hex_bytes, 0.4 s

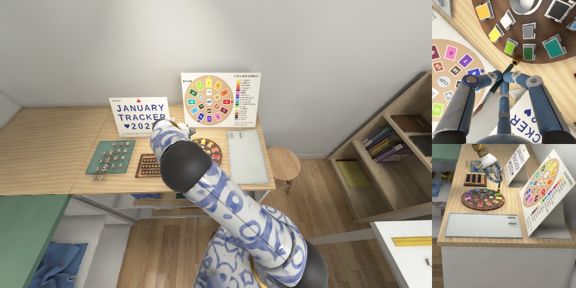R -144 655 509, 19 83 53, -95 29 -12, 5, tips 0 -12 146, 6 4 143, -9 6 146. Base. Camera 745, 0 82 57, 100 0 0

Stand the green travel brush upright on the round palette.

83683384183473482AFFF8007F380D8027FC8007F37FE80C800800800
